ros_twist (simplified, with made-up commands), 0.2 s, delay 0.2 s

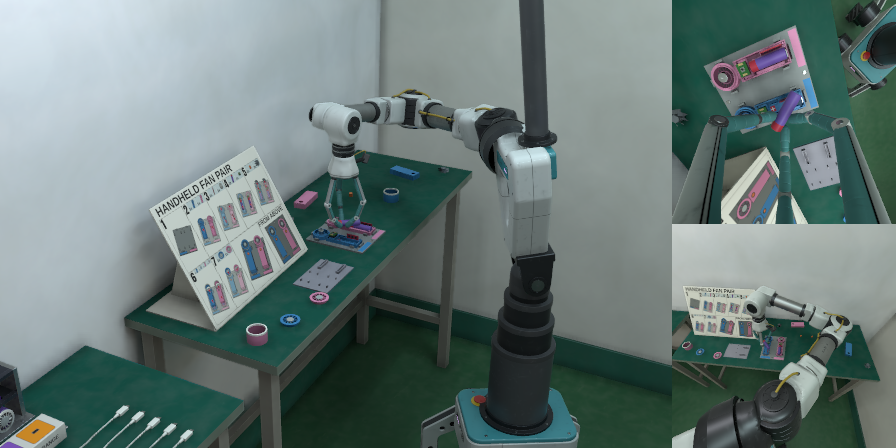R 460 -265 71, 0 0 -100, -16 99 0, 16, tips 0 -19 199, 10 7 198, -9 7 198. Base. Camera 551 1823 1097, -3 -90 -44, -100 3 0

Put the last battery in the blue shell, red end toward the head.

twist: {linear: {x: 0.006, y: -0.012, z: -0.035}, angular: {x: 0.00, y: 0.00, z: -0.95}}
gripper: {position: 0.000}
thumb: {thumb_x: 0.000, thumb_y: 0.000, thumb_z: 0.000}
index: {index_x: 0.000, index_y: 0.000, index_z: 0.000}
middle: {middle_x: 0.000, middle_y: 0.000, middle_z: 0.000}
cmd_vel: {linear: {x: 0.000, y: 0.000}, angular: {z: 0.00}}
